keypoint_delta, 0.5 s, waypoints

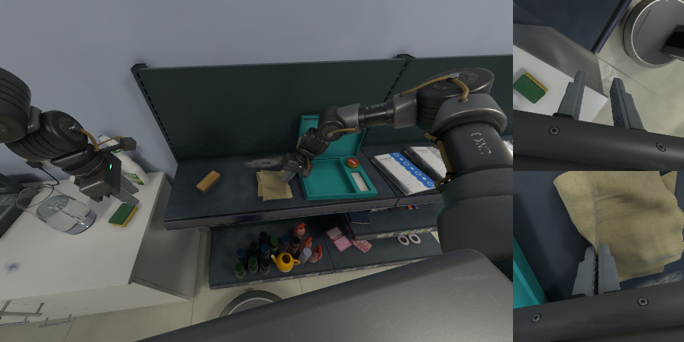R 118 554 440, -37 93 -4, -92 -37 -10, 3. L -334 390 255, 13 99 6, 44 0 -90, 30. Base. Head -13 49. Camera 577, 0 75 66, 100 0 0

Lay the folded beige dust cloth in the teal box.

R502486500516507502484494499 B500500500
